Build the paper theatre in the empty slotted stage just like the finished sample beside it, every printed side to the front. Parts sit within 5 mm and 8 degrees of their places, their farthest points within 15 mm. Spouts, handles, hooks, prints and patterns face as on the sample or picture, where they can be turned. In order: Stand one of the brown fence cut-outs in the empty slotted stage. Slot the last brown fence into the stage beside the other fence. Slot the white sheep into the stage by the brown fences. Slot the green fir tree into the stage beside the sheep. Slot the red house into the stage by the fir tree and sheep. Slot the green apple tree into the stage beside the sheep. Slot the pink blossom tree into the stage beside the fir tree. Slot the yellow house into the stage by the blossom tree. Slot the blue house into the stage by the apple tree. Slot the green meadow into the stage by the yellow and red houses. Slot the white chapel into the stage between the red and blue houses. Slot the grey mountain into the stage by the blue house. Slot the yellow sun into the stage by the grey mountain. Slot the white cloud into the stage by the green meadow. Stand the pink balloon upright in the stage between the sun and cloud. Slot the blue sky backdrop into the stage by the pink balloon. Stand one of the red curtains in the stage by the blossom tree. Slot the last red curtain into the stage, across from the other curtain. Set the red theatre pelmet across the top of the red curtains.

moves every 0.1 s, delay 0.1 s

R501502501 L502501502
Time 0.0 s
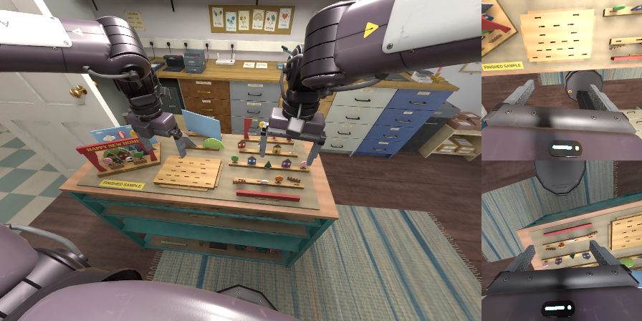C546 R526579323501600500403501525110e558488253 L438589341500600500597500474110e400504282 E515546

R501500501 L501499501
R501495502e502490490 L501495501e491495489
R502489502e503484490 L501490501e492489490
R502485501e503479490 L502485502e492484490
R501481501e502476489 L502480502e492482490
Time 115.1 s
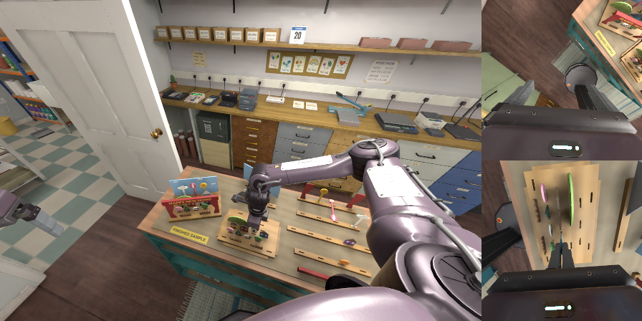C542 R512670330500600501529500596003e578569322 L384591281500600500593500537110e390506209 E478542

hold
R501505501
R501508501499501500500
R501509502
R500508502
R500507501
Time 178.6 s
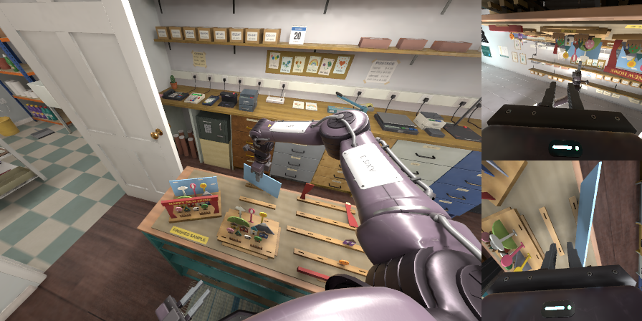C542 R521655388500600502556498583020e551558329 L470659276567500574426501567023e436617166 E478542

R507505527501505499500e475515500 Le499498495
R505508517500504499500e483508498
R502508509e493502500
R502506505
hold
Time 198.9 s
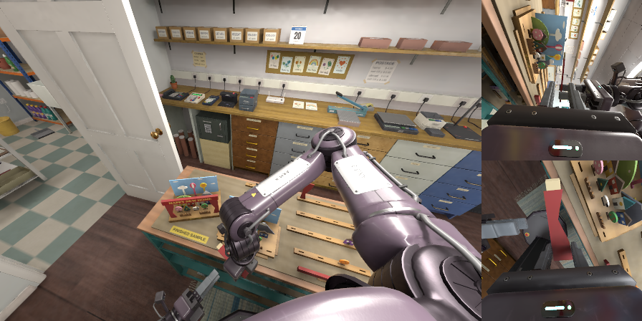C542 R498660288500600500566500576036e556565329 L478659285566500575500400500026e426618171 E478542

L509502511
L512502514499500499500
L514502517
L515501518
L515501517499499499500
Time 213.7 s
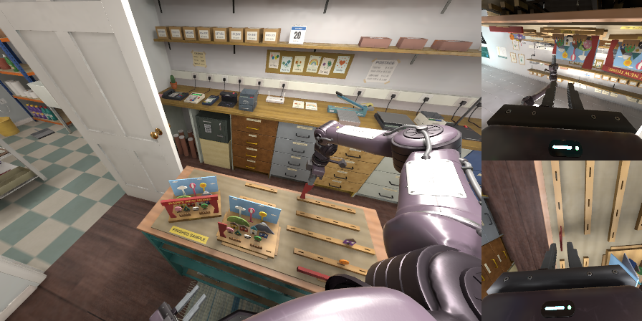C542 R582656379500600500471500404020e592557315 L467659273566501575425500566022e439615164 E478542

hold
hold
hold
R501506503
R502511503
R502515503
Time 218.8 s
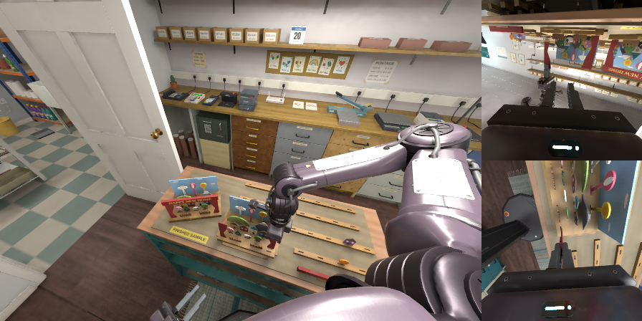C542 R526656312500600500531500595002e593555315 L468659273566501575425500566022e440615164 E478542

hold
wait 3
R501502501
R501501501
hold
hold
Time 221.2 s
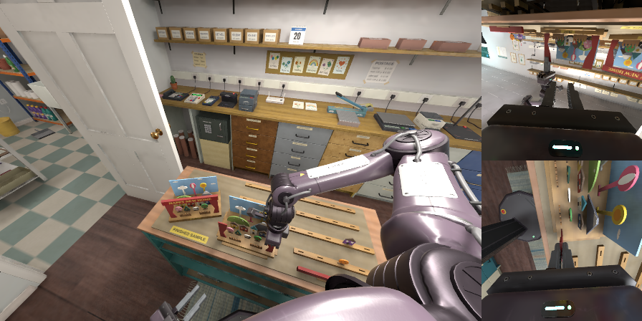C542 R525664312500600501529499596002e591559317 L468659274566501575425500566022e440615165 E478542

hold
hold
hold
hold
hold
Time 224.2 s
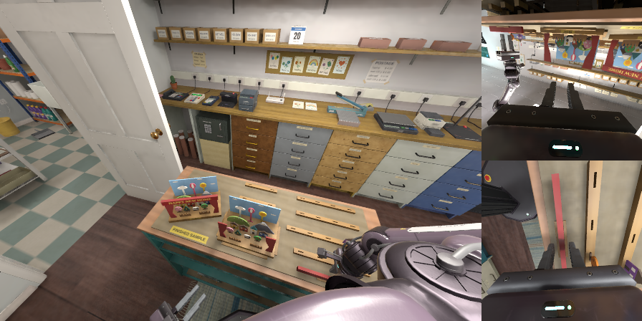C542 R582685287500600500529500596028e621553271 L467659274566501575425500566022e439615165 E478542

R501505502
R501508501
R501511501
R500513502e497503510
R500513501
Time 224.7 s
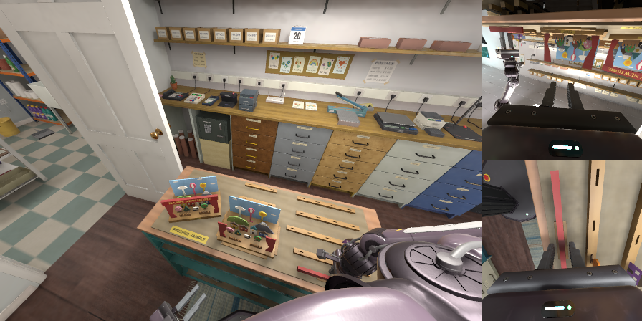C542 R582689288500600500529500596028e620555276 L467659274566501575425500566022e439615165 E478542

R500511501
R501507502500501500500
hold
hold
R500502501500500500472
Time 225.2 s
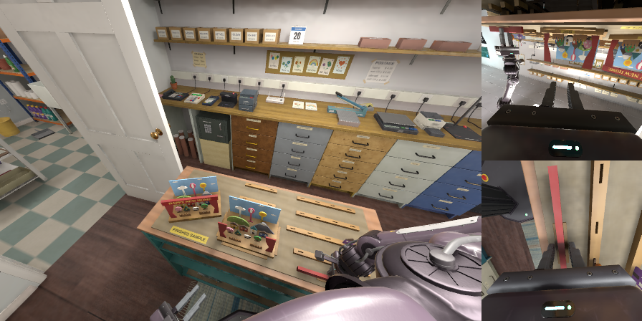C542 R582691287500600500530500595028e619557278 L467659274566501575425500566022e439615165 E478542

hold
hold
hold
hold
hold
hold
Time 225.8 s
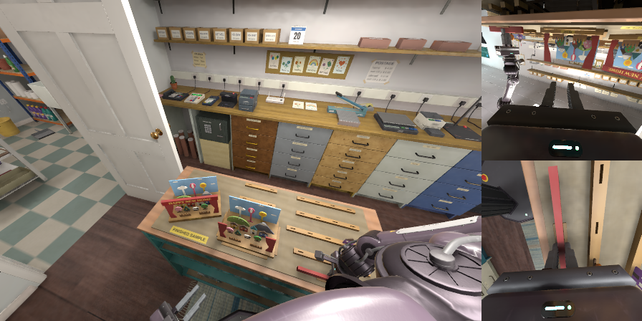C542 R582691287500600500530500595011e619557278 L467659274566501575425500566022e439615165 E478542

hold
R501498501
R501492501
R500480501
R500468502500503500500
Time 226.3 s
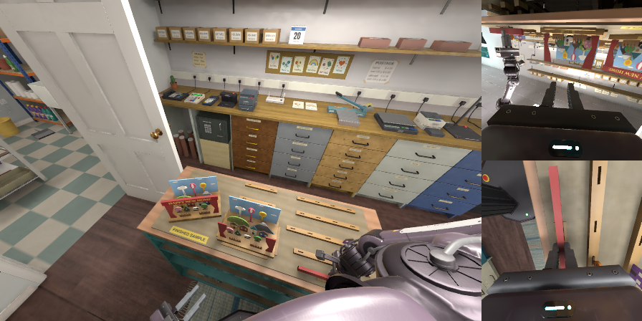C542 R582686287500600500530500595011e620554273 L467659274566501575425500566022e439615164 E478542

R501461502500511500500
R500459502499520501500
R497459505499531500500e500480458
R494460509500540500500e498486462
R486463516500544500500e499495477
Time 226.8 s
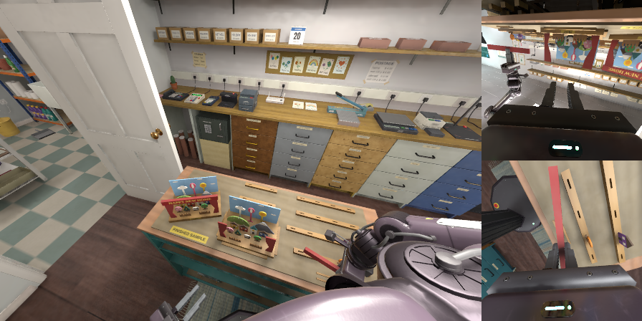C542 R581662289500600501570500571011e621543254 L467659274566501575425500566022e439615165 E478542

R478467522499544500500e501505496
R472476527499542500500e501514519
R466487530499540500500e501520536
R461494531500540500500e496524549
R458499530500541500500
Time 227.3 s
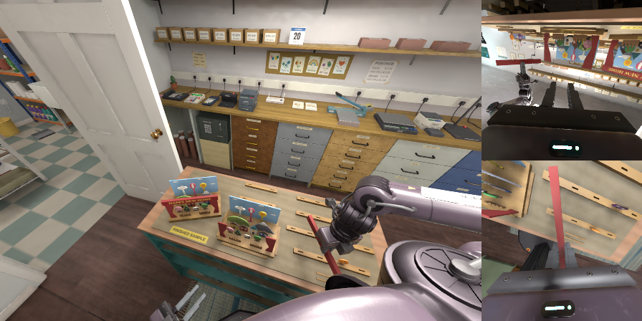C542 R564650303500600500600500499011e621552269 L467659274566501575425500566022e439615165 E478542

R455501528500542500500
R452501525500543500500
R450502523500543500500
R447502520500544500500e461519556
R445502517500545500500e453508555
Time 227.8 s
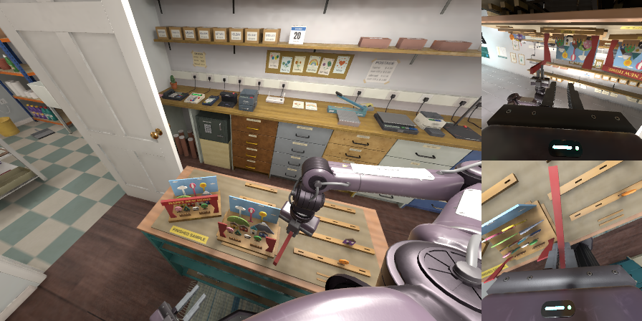C542 R536650315500600500568500426011e606564302 L467659273566501575425500566022e439615164 E478542

R443502513500546500500e448496552
R443501509500547501500e441485546
R449501506500545501500e441476538
R457502504500541500500e446473528 Le499498495
R470503502500531500500e458483518
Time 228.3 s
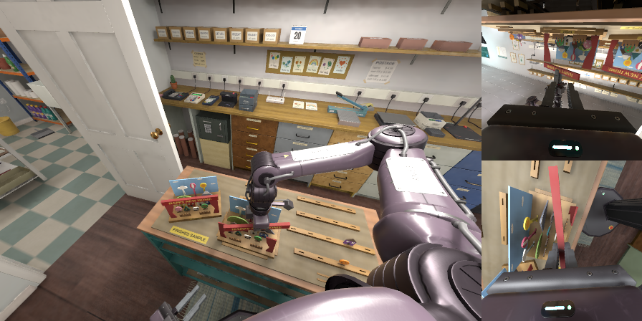C542 R507649319500600500489501401011e577556324 L468658273566501575425501566022e440615164 E478542

R482504501500520501500e475495509 Le498495497
R493507501500510501500
R499507501
R500504502499501501500
hold
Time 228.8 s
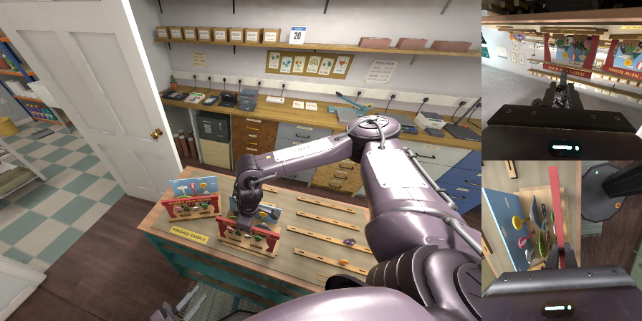C542 R502652319500600500470500404011e571557326 L468659273566501575425500566022e440615164 E478542

R500502502500500500500
hold
hold
R501504501
R501507501
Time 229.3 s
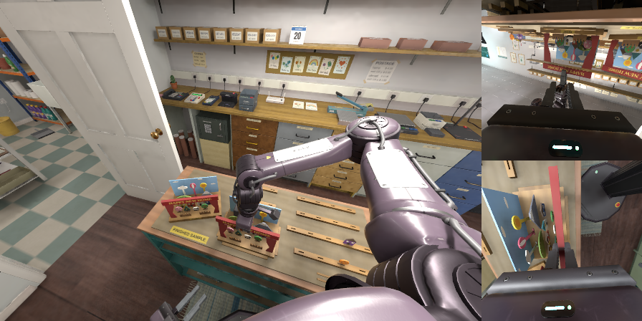C542 R502652319500600500470500404011e571557326 L468659273566501575425500566022e440615164 E478542

R501508501
R500508502
R500507502
R500507502
R501506501
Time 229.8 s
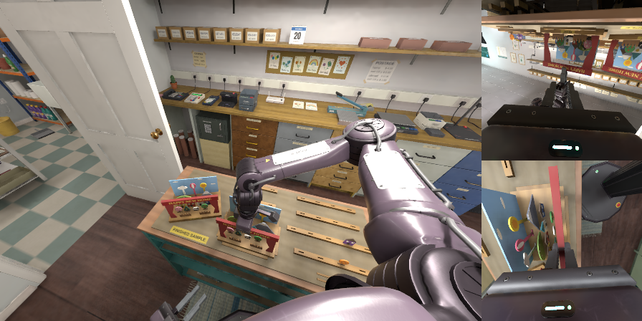C542 R502656319500600500470500405011e571559326 L468659273566501575425500566022e440615164 E478542

R501506501
R501507501
R500509502
R500507502
hold
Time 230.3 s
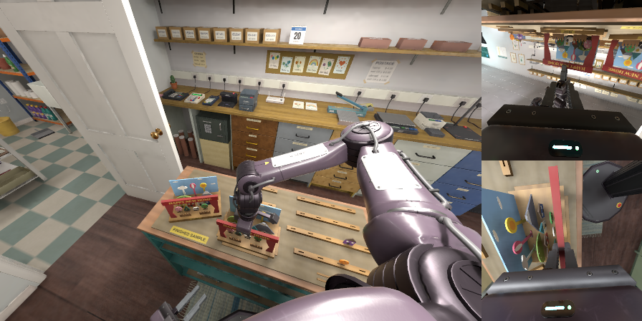C542 R502658319500600500471500404011e570560326 L468659273566501575425500566022e440615164 E478542

hold
hold
R500504502499500500510
hold
R501504502
hold
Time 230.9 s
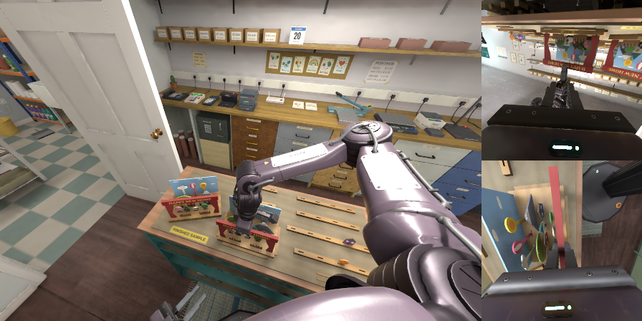C542 R502658319500600500471500404011e570560326 L468659274566501575425500566022e440615164 E478542

hold
R500501502500500500492
hold
hold
hold
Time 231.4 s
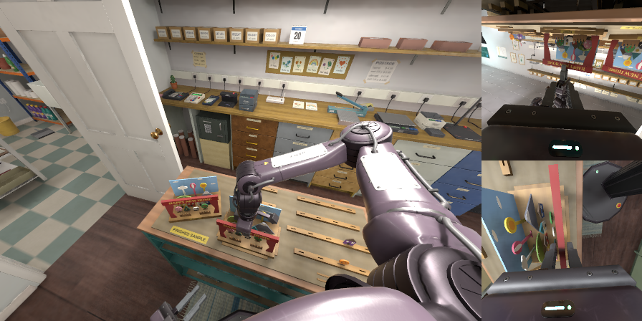C542 R502658319500600500471500404021e570560326 L468659273566501575425500566022e440615164 E478542

hold
hold
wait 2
R501502501500500500513
hold
hold
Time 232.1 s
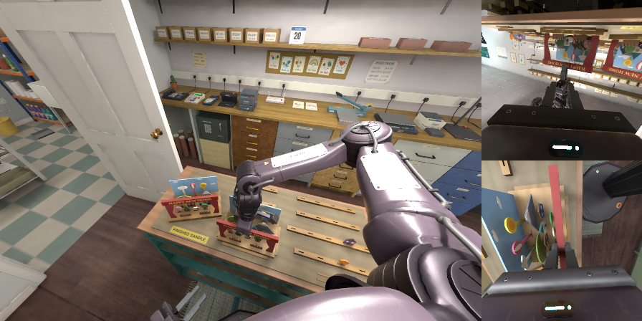C542 R502658319500600500471500404013e570560326 L468659273566501575425500566022e440615164 E478542

R500502502
hold
hold
R501500501
R501497501
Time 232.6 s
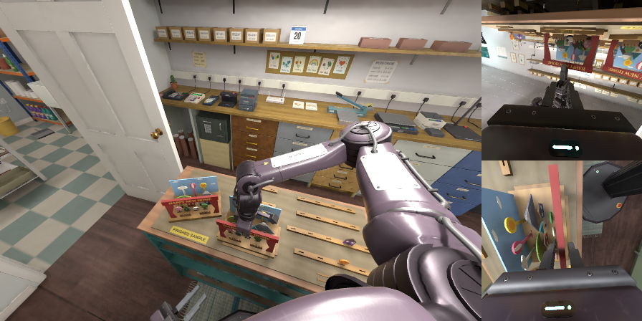C542 R502658319500600500471500404026e570560326 L468659273566501575425500566022e440615164 E478542

R501492502
R501485502
R501478500e497484501 Le499497496
R500473498e496474501
R502474492500500500540e494473499
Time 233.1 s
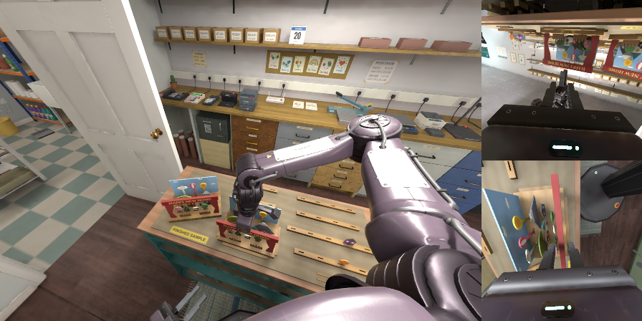C542 R502648318500600500471500404026e572553326 L468659273566501575425500566022e440615164 E478542

R503478482500500500540e494474499
R504483473499500500540e491478499
R505489468499500500540e490486501
R505496466499500500539e485494502
R504499469
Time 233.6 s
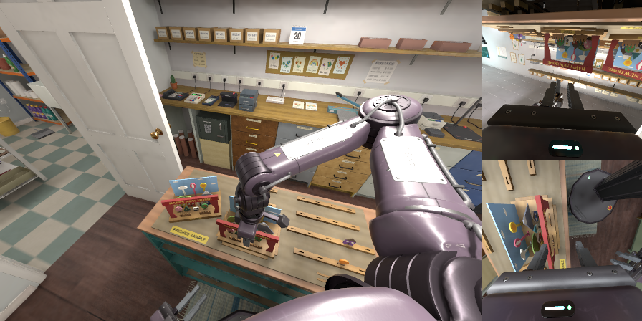C542 R504638302500600500471500404066e571544325 L468659273566501575425500566022e440615164 E478542

R504502477500500500500
R503502486
R502502494
hold
hold
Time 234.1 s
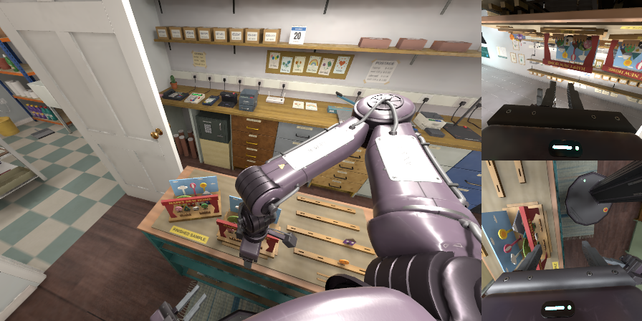C542 R505638294500600500471500404080e569545326 L468659273566501575425500566022e440615164 E478542

hold
hold
hold
hold
hold
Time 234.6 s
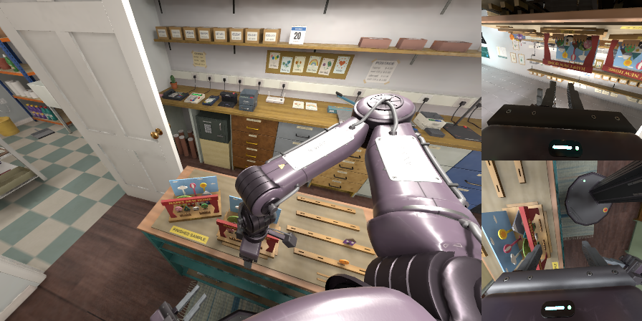C542 R505638294500600500471500404080e569545326 L468659273566501575425500566022e440615164 E478542

hold
hold
hold
hold
hold
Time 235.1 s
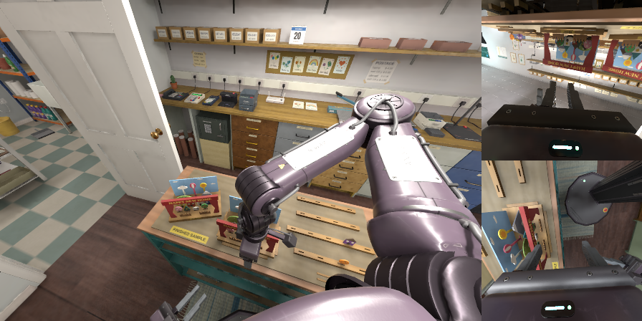C542 R505638294500600500471500404080e569545326 L468659273566501575425500566022e440615164 E478542

done
